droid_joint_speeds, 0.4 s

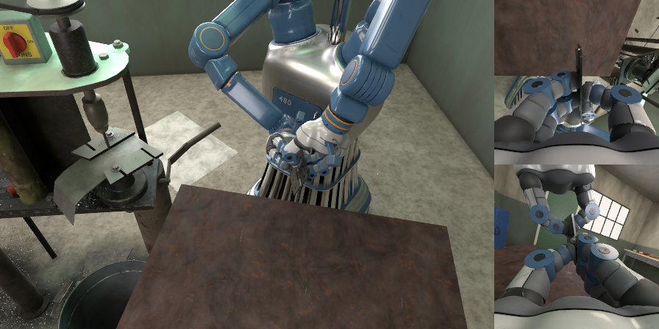R joints 10 97 32 102 128 86 -157, 482 183 188, 73 56 39, 49 -83 26, 0, tips 0 -11 115, 15 7 119, -16 6 119. L joints -2 28 -19 108 21 30 101, 508 233 220, 29 -29 -91, 63 -66 41, 0, tips 0 16 107, 15 -4 109, -15 -4 109. Torso joints 114. Camera 1000 496 771, -54 -46 -71, -64 77 0

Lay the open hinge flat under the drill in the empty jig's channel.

[0.00, 0.00, 0.00, 0.00, 0.00, 0.00, 0.00, 1.00, 0.000, 0.000, 0.000, 0.000, 0.000, 0.000, 0.000, 0.000, 0.000, -0.55, 0.26, -0.46, -0.31, -0.51, 0.43, 0.67, 1.00, 0.000, 0.000, 0.000, 0.000, 0.000, 0.000, 0.000, 0.000, 0.000, 0.000]
